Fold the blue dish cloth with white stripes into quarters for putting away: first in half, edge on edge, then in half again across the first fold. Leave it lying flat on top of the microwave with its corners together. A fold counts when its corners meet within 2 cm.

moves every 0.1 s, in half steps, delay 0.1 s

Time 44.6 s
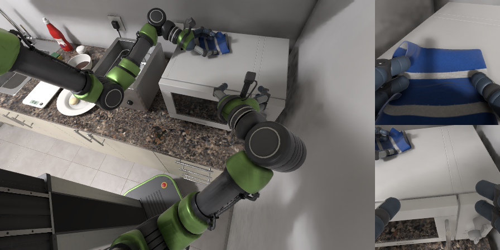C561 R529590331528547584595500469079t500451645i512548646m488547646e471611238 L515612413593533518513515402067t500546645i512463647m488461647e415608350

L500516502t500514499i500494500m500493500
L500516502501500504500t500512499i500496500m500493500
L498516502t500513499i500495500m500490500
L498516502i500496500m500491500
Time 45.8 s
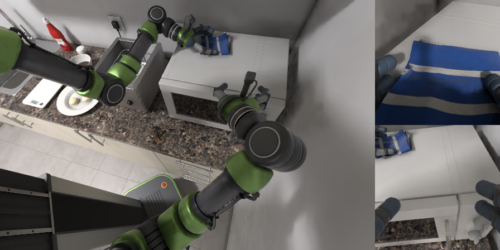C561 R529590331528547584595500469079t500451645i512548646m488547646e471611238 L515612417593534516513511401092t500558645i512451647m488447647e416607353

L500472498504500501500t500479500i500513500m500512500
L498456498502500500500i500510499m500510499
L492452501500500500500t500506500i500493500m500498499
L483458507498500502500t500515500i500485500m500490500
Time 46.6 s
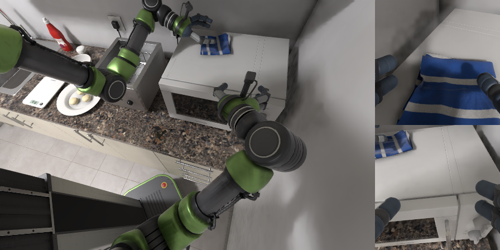C561 R529590331527547584595500469079t500451645i512548646m488547646e471611238 L511603419591538516513512401085t500552645i512450646m488450647e417605355

L478480514
L485486508501500504500
L492494501500500502500
hold
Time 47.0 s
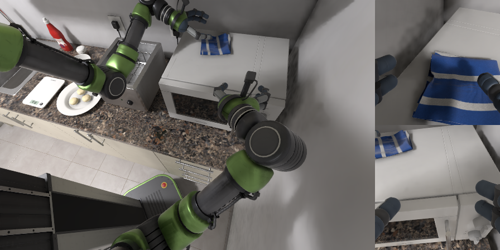C561 R529590331528547584595500469079t500451645i512548646m488547646e471611238 L508600422590540516513512401085t500552645i512449646m488450647e417604358

hold
hold
R500500510500498498500 Lt500499500i500501500
R502500526t500501500i500499500m500499500 L497500494498500500500t500497500i500503500m500502500
R502502554499498496500t500505500i500496500m500496500 L493500493494498501500t500495500i500504500m500503500
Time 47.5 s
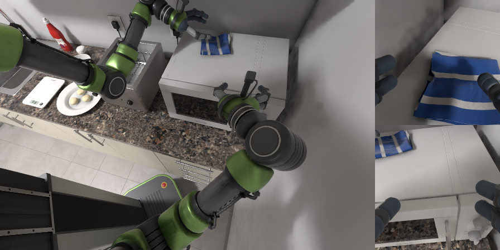C561 R529590333527547584595499470079t500451645i512547646m488547646e471610239 L508600422590541517513511402084t500551645i512450646m488450647e417604358

R504504576499496494500t500504500 L489502494492498501500t500496500
R505506596501496492500t500504500 L487502494490496502500t500496500i500503500m500503500
R506508604501494492500t500509500i500493500m500493500 L487502492490498502500t500491500i500507500m500507500
R507510608500496490500t500503500i500498500m500498500 L487502492490498502500t500499500i500501500m500501500
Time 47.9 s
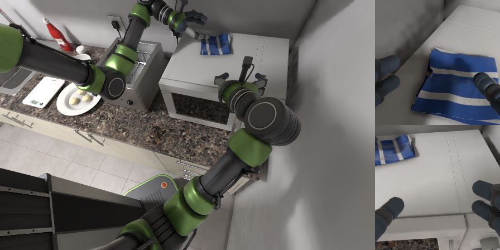C561 R531591347527546585596496472068t500458645i512543646m488543646e476608246 L506601421589542516515506401073t500545645i512455646m488454647e416605357

R507512608500496490500t500508500i500494500m500493500 L486502490490498502500t500494500i500505500m500504500
R505514609500496490500t500499500i500498500m500498500 L486502490490496502500t500499500i500503500m500503500
R504516607501494492500t500501500i500497500m500497500 L486502490490496502500t500496500
R506518606499494492500 L486502490490496500500t500491499i500507500m500507500
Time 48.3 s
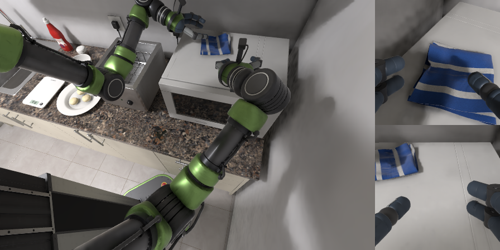C561 R532593364527545585596491474060t500462645i512539647m488539646e479604254 L504601420589544515516502401066t500541645i512459646m488457647e415605357

R506522606499494492500t500502500i500496500m500497500 L486504490490498500500t500496500i500505500m500505500
R507526608498496490500t500504500i500497500m500497500 L486504490490498502500i500504500m500505500
R506530606500496490500t500503500i500497500m500497500 L486504490490498502500t500497500i500502500
R506530602501496492500t500504500i500497500m500497500 L487502492490496502500t500499500i500503500m500503500
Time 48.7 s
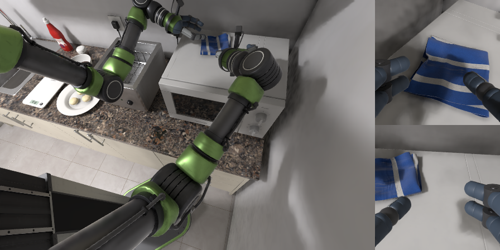C561 R534598382527544586596486477055t500464645i512536647m488536646e483597265 L502602419588545514517496402056t500536645i512464646m488463647e414606355

R504530592501496492500t500508498i500493499m500493499 L489502492490496502500t500496500i500503500m500503500
R503522570t500503500i500498500m500498500 L491500491t500492499i500507499m500507499
R501516546499498496500t500499500 L493500493494498501500t500498500i500502500m500502500
R501506522 Lt500502500
